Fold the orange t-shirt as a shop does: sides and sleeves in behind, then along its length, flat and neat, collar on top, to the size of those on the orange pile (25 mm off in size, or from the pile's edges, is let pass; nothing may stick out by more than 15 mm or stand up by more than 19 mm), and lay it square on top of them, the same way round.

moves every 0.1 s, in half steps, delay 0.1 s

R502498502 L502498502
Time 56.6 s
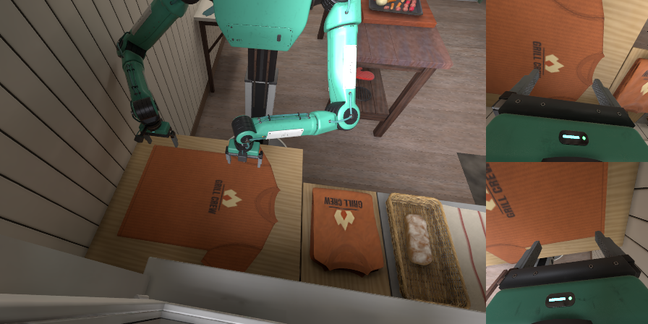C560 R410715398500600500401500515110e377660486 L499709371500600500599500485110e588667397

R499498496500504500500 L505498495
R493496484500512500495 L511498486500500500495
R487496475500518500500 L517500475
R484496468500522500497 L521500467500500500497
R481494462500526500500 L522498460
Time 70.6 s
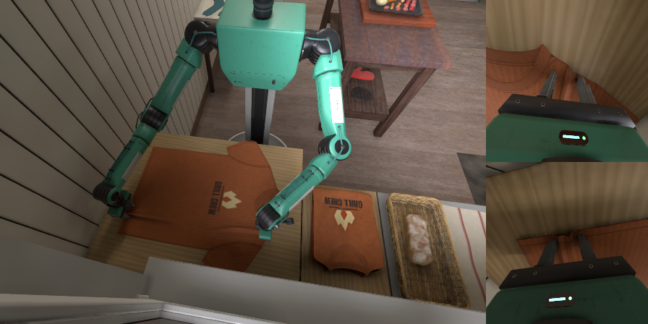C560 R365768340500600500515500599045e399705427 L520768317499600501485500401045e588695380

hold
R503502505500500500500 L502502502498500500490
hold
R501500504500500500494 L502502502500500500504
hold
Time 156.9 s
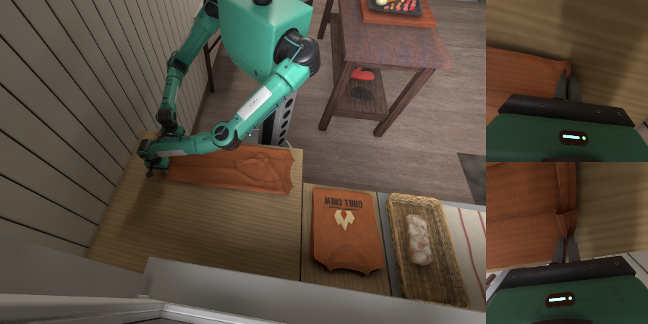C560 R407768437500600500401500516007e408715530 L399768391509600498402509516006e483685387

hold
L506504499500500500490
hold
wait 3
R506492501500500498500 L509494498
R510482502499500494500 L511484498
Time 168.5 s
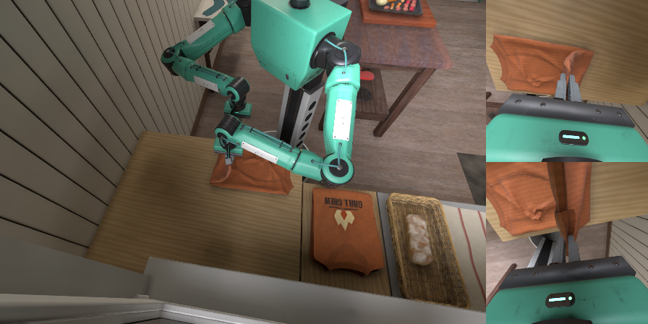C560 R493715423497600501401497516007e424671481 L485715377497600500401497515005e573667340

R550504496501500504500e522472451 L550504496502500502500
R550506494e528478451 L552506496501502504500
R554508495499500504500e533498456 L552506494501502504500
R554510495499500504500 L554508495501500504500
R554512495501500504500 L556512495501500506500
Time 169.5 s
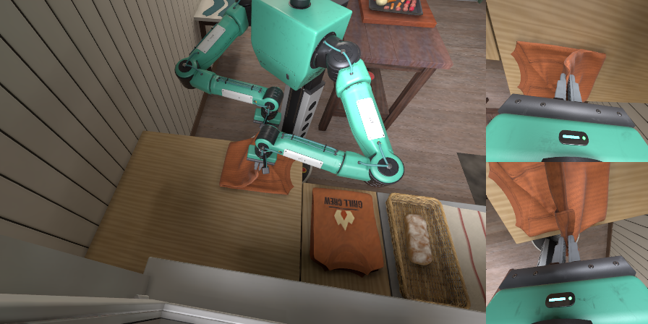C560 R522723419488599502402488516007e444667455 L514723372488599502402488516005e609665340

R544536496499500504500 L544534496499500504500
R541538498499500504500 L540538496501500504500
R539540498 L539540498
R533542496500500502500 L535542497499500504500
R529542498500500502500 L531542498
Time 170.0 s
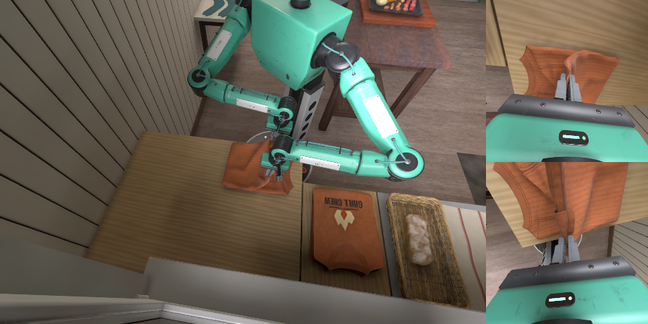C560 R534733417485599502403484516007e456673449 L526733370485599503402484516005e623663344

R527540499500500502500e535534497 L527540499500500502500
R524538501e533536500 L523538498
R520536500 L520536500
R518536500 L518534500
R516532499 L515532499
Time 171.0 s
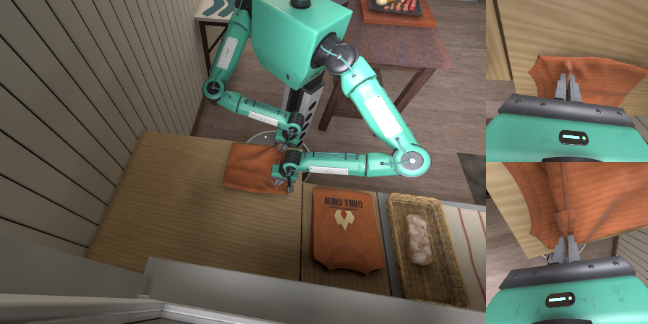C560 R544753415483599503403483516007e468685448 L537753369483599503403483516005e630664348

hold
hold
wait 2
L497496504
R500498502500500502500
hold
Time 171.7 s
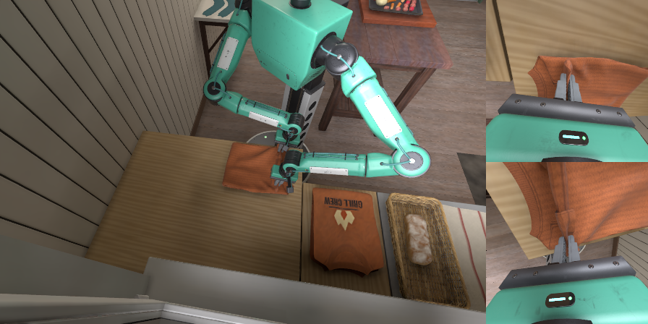C560 R544754415483599503403483516007e469685448 L536753369483599503403483516005e630664348

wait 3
L500498502
L498498502 B500500501
R498498502 L496498501 B499499502
R496498501500502500500 L494498501500502502500 B499499504
R494498501 L492498500 B499499505
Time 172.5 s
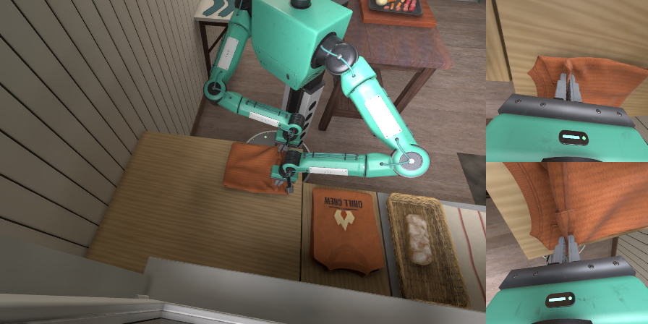C560 R544754415483598503403483516007e469685448 L536754369483598503403483516005e631665348

R492498500500502500500 L488498500500502500500 B498499506
R490500498500504500500 L486498499500504500500 B498498507
R490498498500504500500 L484496501500504500500 B498497509
R488498498500504500500 L482498500500504500500 B497497510
R486498497500504500500 L478498498500504500500 B497497511
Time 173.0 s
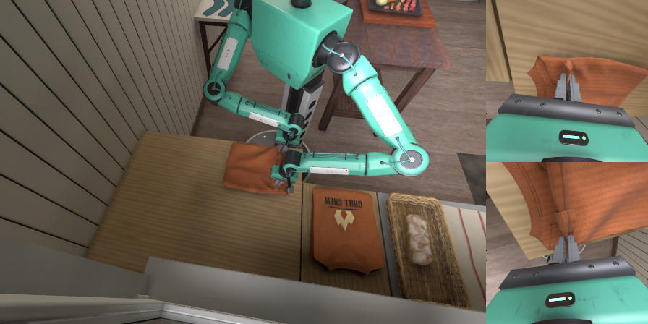C560 R544754415483599503403483516007e468685447 L536753369483599503403483516005e632667351

R486498497500506500500 L478498498500506502500 B497497513
R485498495500506500500 L476498497500506502500 B496497514
R483498495500506502500 L474498497500506500500 B496496515
R482498496500506502500 L472498496498506500500 B496496516
R478498496498506500500 L468498498498506500500 B496496517
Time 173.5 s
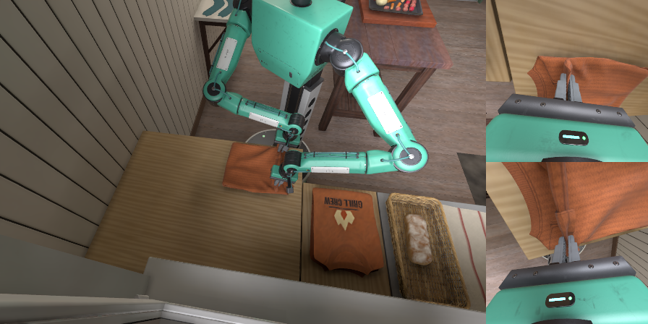C560 R544753415483598503403482516007e468685446 L536753369483599503403483516005e634670356

R477500493498508500500 L466498497500508500500 B495496518
R479498494500508500500e485492501 L464498495500508500500 B495495519
R479498494500508500500 L464498495500508502500e466504487 B495495520
R477498493500508500500 L464498495500508502500e466504487 B495495521
R475500493500508500500 L460496494500508502500e463512491 B494495521
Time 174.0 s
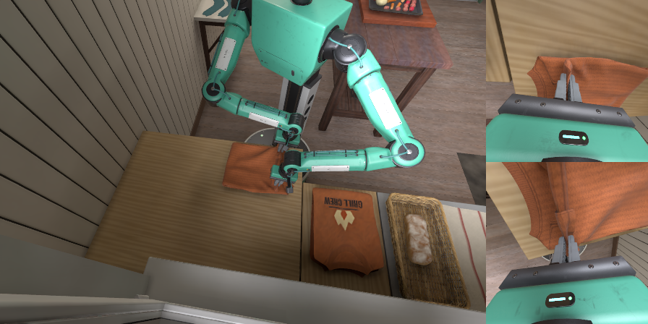C560 R544754415483599503403483516007e468684445 L536754369483598503403483516005e635672361

R475498491500508500500 L460498494500508500500 B494494521
R473498491500510502500 L458498496500510500500 B494494522
R471498492500510502500 L458498496500510500500 B494494523
R471498492500510500500 L456498493500508502500 B494495524
R473498493500510500500 L456498493498508502500 B494494524
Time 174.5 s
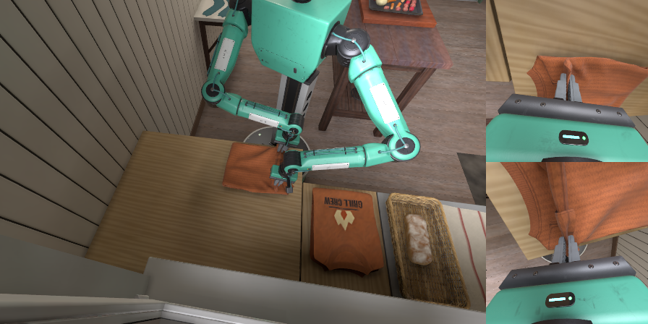C560 R544754415483598503403482516007e467683443 L536754369483599504403483516005e636675368

R473498491500510500500 L456496493498510500500 B494494524
R471498490500510500500 L454496495500510500500 B494494525
R469498492498510500500 L454498495500510500500 B494494525
R471500492500510500500 L456500493500510502500 B493494525
R471498492500510500500 L455498493500510502500 B493494525
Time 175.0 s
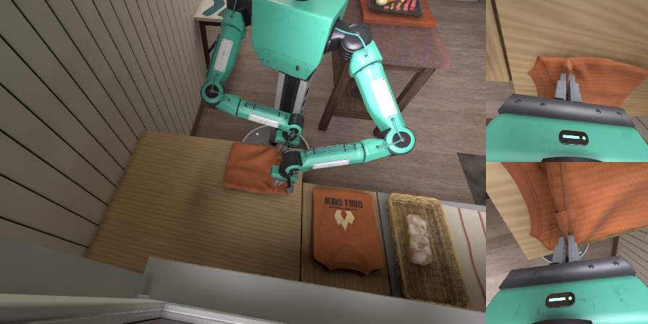C560 R544754415483599503403483517007e466683441 L536754369483599503403483516005e636678377

R471498492500510502500 L456496495500510500500 B494494525
R471498490500510502500 L455498493498510500500 B494494525
R469498490500510500500 L455498493498510500500 B494494524
R471498490500508500500 L456498493500510502500 B494494523
R473498493500508500500 L456496495500510502500 B494494524
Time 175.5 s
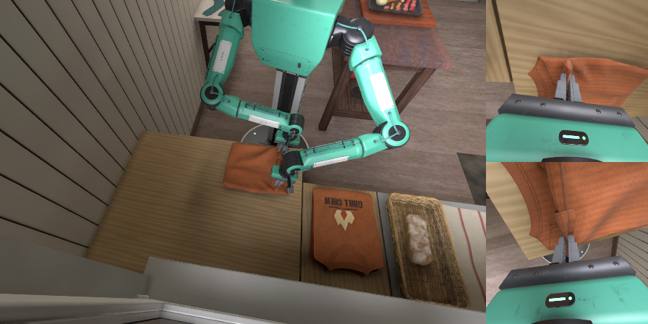C560 R544754415483598503403482516007e466683439 L536753369483598503403483516005e635681387

R471498492500510500500 L456498493500508500500 B493494524
R473498493498510500500e479492502 L458498494500508500500 B494494523
R473498493498508500500 L458498496500510500500 B494494522
R473498491500508500500 L460496496498510500500 B495494521
R475498491500508500500 L462498495498508500500 B495495521
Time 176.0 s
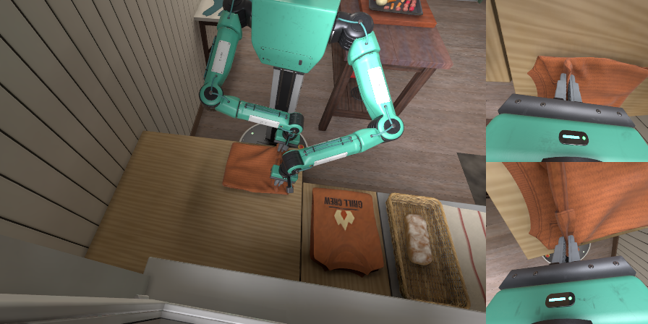C560 R544754415483599503403483516007e465682436 L536753369483599503403483517005e633682395

R477498493500508500500 L464498495500508502500 B495495521
R479500494500508500500 L464498495500508502500 B495495519
R479498494500508502500 L466498495500506500500 B495496518
R476498495500508502500 L466498497500506500500 B495496517
R479498494500506500500 L470498496500506502500 B495496516
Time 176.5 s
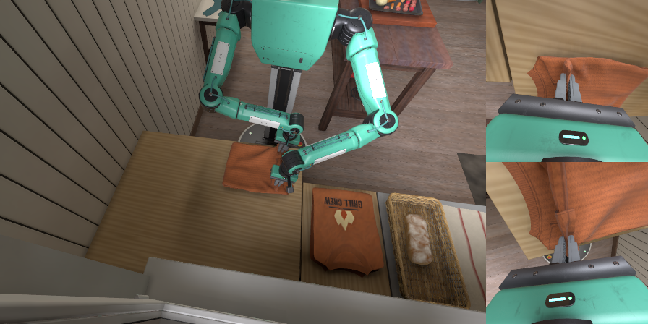C560 R544753415482598503403482517007e465681434 L536754369483598503403483516005e631683402

R482498496500506500500 L472496496500506500500e469492490 B496496515
R482498496500506500500 L472496496500506500500e467494489 B497497515
R485500495500506500500 L476498497498506500500 B497497514
R487500495 L478500498 B497497512
R488498498500504500500 L482498498500504500500 B497497510
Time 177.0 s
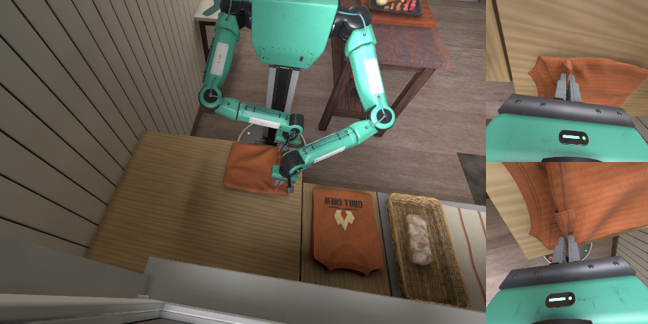C560 R544754415483598503403482516007e465681433 L536754369483599503403483516005e630682406

R488496498500504500500 L482496498500504500500 B497498509
R490498498500504500500 L484496499500504502500 B498498508
R492498498 L488498500 B498498507
R492500498500502500500 L492500500500502500500 B499498506
R494498501 L492498500 B499499504
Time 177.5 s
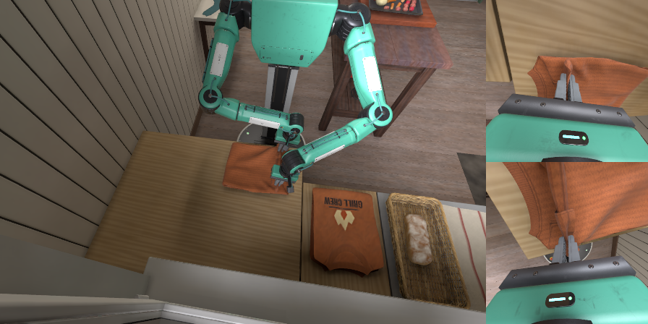C560 R544754415483598503403483516007e465681432 L536754369483598503403483516005e628682410

R496498501 L494496501 B499500503
hold
L500498502
hold
hold
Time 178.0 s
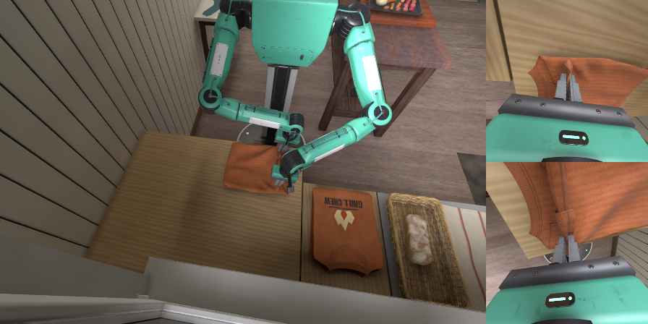C560 R545754415483598503403483516007e465681432 L537753369483598503403483516005e628682410

hold
hold
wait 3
R502500502499500504500 L502500502499500504500
R503502505501500506500 L503502505501500506500
R505504505502500509500 L507504505502500511500
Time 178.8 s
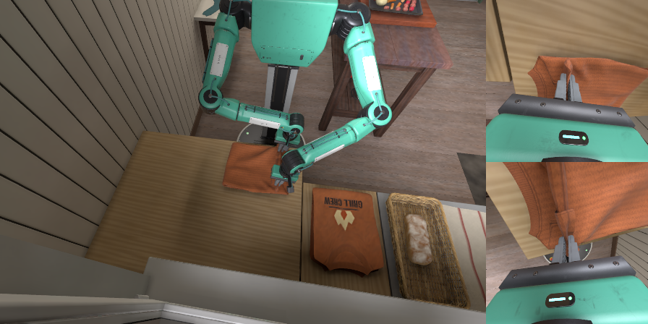C560 R544754415482598503403482516007e466681432 L537754369482598503403482516005e629682410

R505506505502500513500 L507506505502500513500
R507508504502500513500 L509510506502500513500
R509510504501498515500 L509510506501500515500
R509514504501498515500 L509512504501500515500
R509514504501500515500 L511514504503498515500
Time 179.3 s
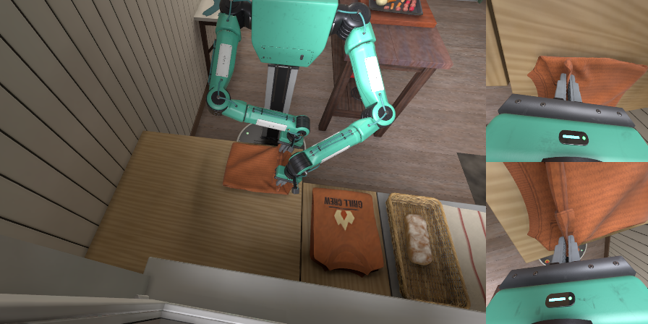C560 R547756416472596505405471515007e474682430 L539756370471596504405471515005e635686414

R508516502501500515500 L510514502503498515500
R508516502501500515500 L510516500501500515500
R508516502502500513500 L508516500501500515500
R508514502502500513500 L508516502502500513500
R506512501500500510500 L506514501500500510500
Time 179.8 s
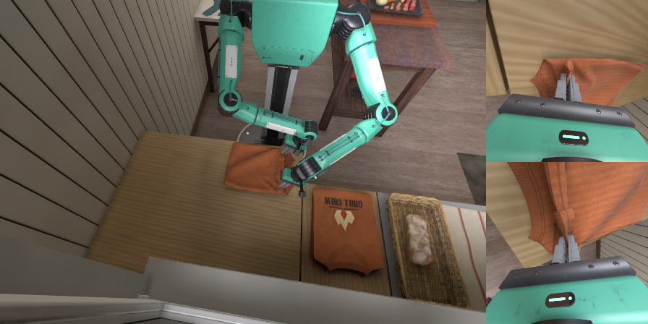C560 R549761416459591507410458514007e485684430 L542761370459591507410458514005e640690418

R504510501500500508507 L504510501500500508510
L502504500501500504509
R502500502
R500498502
R500498502500500500508 L497496504498500500508
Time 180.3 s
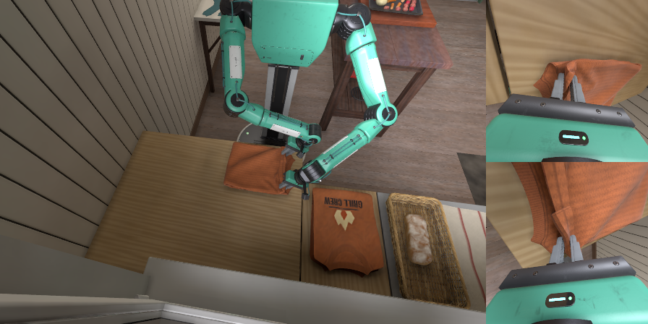C560 R550763416453588507413453514014e490685431 L543764370453588508413453513014e642693420

hold
hold
hold
R500498502500500500508 L500498502500500500508
L500496502
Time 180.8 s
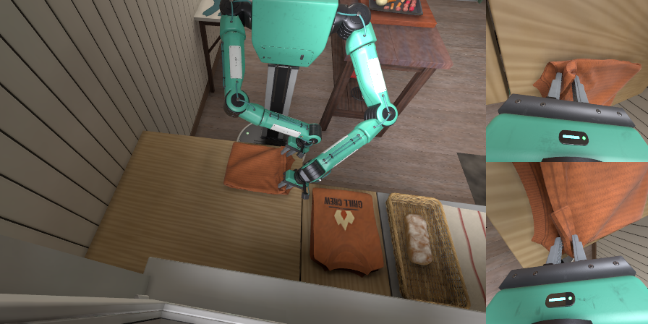C560 R551763416453588507413453514029e490685431 L543763370453588507413453514029e642693420

R500496502
hold
hold
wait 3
R497498504
hold
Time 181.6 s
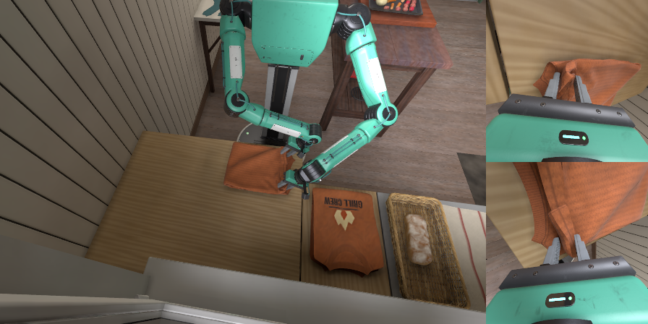C560 R551763416453588508413453514030e490685431 L543763370453588507413453514030e642692420

R498498502
hold
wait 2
R498496502498500487508 L501496504498500487508
R496494499497500475516 L503494507497500475516
R494494499494500470500e439496500 L499492506496500471500
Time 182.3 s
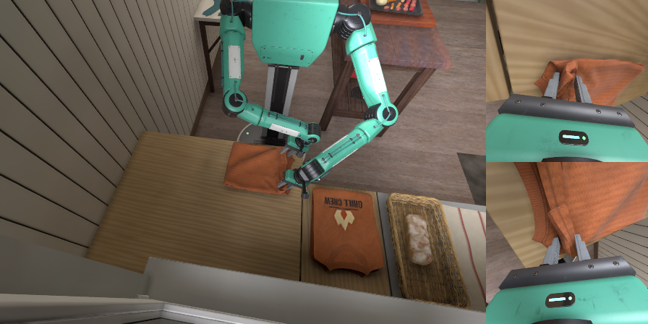C560 R551763416459591507410458514042e488685431 L544763370459591506410458514042e642692420

R496496501494500468508 L497496504496500469508
R498496502496500469500 L498496502496500469500
R498498502496500469506 L500496502496500469506
R500500502496500469500 L500498502496500469500
R499502504496500471500 L500500502496500471500
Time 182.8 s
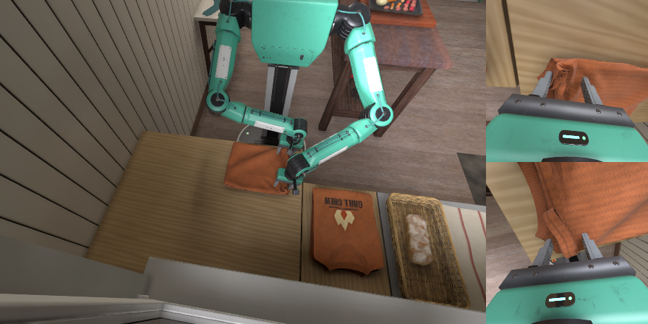C560 R550762415489599502402489515060e468687434 L543762370489599502402489515060e630685412

R498506502496500477500e456508516 L497506504497500475500
R498510502498500481500 L498510502496500481500
R500512502497500485500 L502512502497500485500
R504510503498500489500 L504508501498500489497
R508504502 L506504501
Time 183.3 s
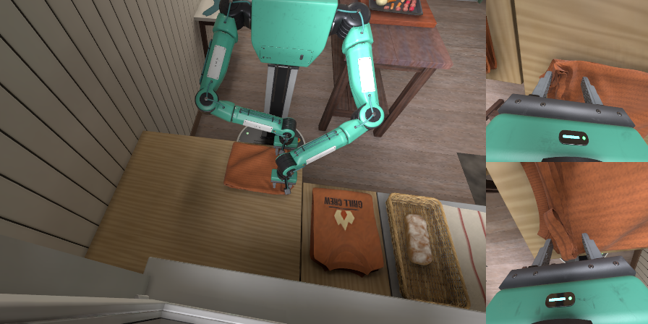C560 R550765415505600499401505515060e460689437 L543765370505600499401505515059e623684410

R512502500500500498495 L512500500500500498497
R516500499 L518500500
R518498500500500500497 L518498500500500500497e511492498
R520498500 L520498500
R520498500500500500497 L521498498500500500497
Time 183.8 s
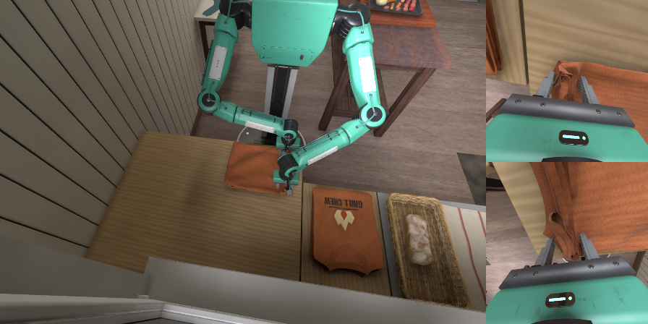C560 R554765415507600499401507515052e463690437 L548765370507600499401507515051e625683410

R521498498 L523500498
R521500498498500500497 L520498500500500500497
R523500498 L522498500
R523498498 L523498498
R523498498 L523498498
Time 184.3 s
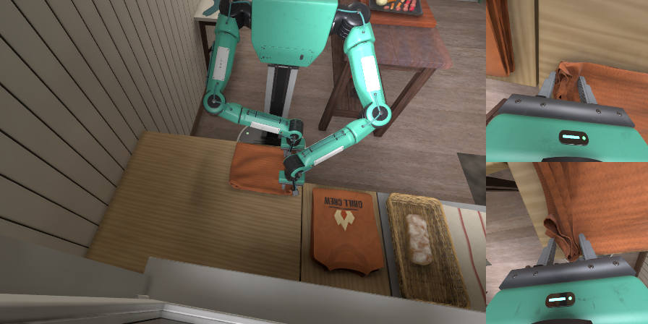C560 R560765414507600499401507515046e467691437 L553765369507600499401507515045e629683411

R523498498e524498493 L523498498
R525498499e526496493 L525498499
R525498499 L525498499
R525498499 L525498499
R521496498 L523496498
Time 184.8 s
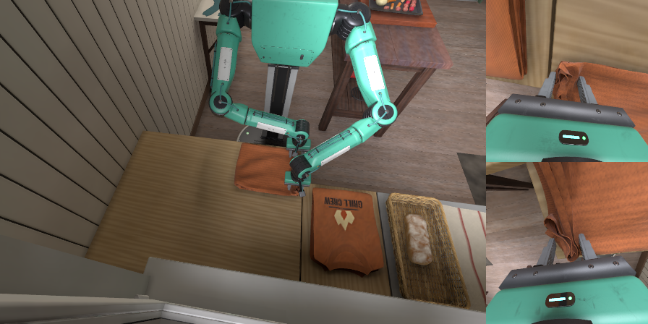C560 R566765413507600499401507515046e474691435 L560765368507600499401507515045e634682412

R518492500500500502500 L518492500500500502500
R515486499501500504495 L515484499499500504495
R510474500 L510474500499500504500
R504466501499500504493 L502466500501500504493
R493460503501500506491 L495460503501500506496
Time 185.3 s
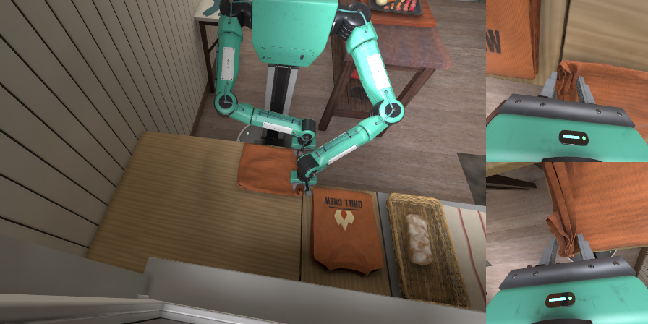C560 R571760412504600499401504515036e480689433 L564761367503600499401503515034e641680413

R487456504500500508494 L487456505501500506496
R483458505e491474486 L483456505501500504500
R481464504 L481462504
R485476503 L487476504
hold
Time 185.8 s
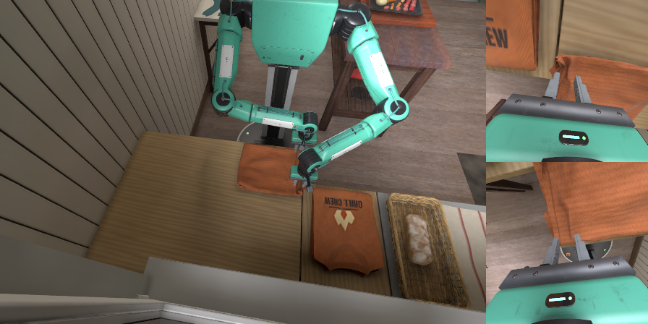C560 R567751413500600499401500515030e478684431 L561751367500600500401500515030e642677412

hold
hold
hold
hold
R487498504 L496500501500500500497
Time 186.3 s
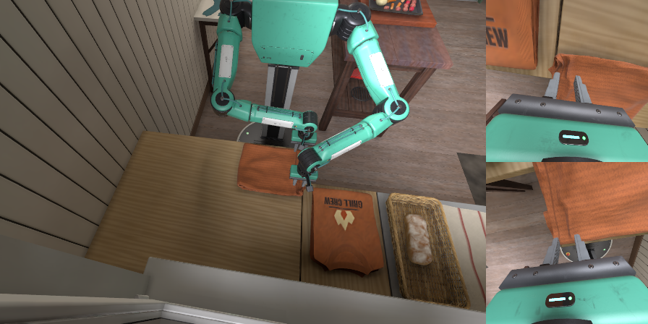C560 R567751413500600500401500515030e477684431 L561751368500600500401500515030e642677411

R476498505500500500503 L494502501
R468498506 L493502503500500500497
R466498505 L493502503498500500492
R464498507 L494504501
R460498508 L494506501500500500495
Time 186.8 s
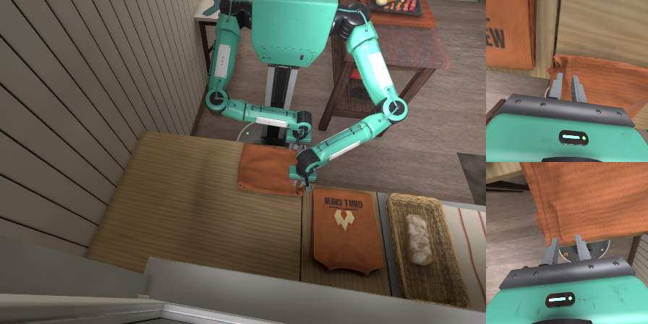C560 R561751414500600500401500515033e471684432 L559752367500600500401500515019e641677411

R454500507 L494506501
R451500509502500500504 L494506501500500500497
R449498510e455490509 L493506503
R449498510500500500500e453490511 L493508503
R445498509e450492515 L496508501
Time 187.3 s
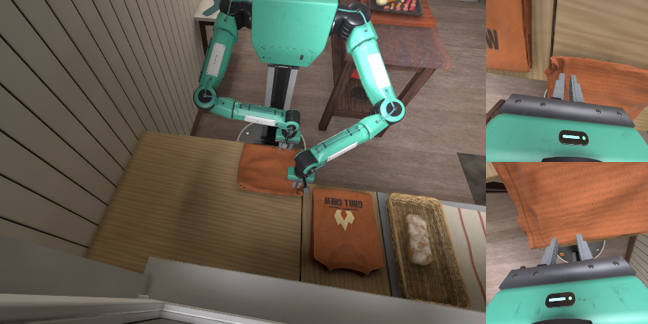C560 R548751415500600500401500515037e460683434 L558754367500600500401500515011e639678411

R443500511500500500503e448494516 L496510501
R441500509e447492518 L496510501
R441500511e447492522 L495512503500500500497
R438502512e446492524 L495510503
R436506514e445492528 L497512504
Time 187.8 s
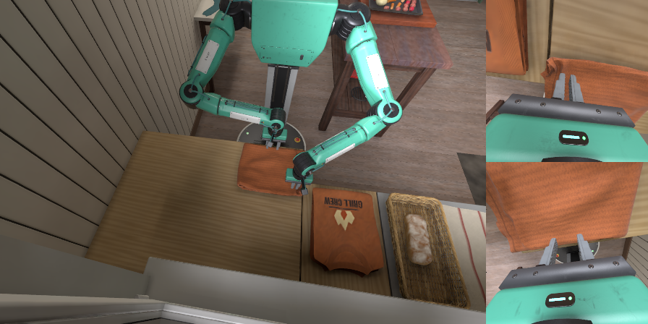C560 R531751418500600500401500515040e442680440 L557758367500600500401500515005e637680411

R436508512e449494529 L500512502
R439510510500500500503e451494529 L500510502
R445512509e458496528 L500510502
R451512509e464496525 L500508500
R460514508e471498523 L502508502
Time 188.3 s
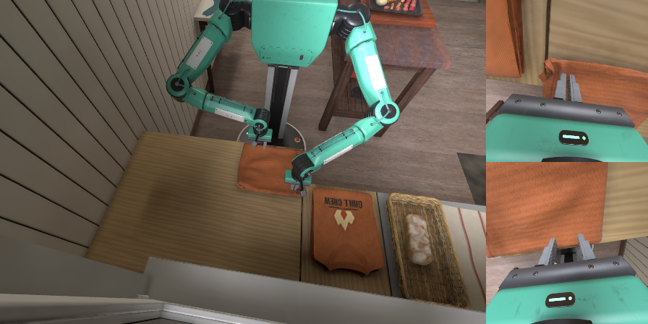C560 R516754420500600500401500515043e431679447 L556761367500600500401500515005e636682412

R466518507e478500518 L502508502
R473524505 L500508502
R477532504 L500508502
R487532504 L500506502
R495532503 L502506502
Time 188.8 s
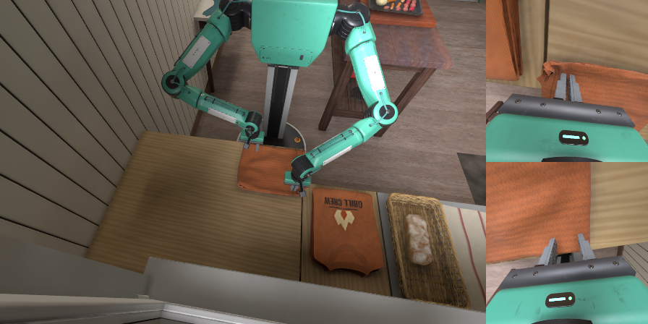C560 R508761421500600500401500515043e425679453 L556764367500600500401500515005e635683412

R498528502 L502506502
R500522502 L502504502
R502514502 L500502502500500500497
hold
L500498502500500500507
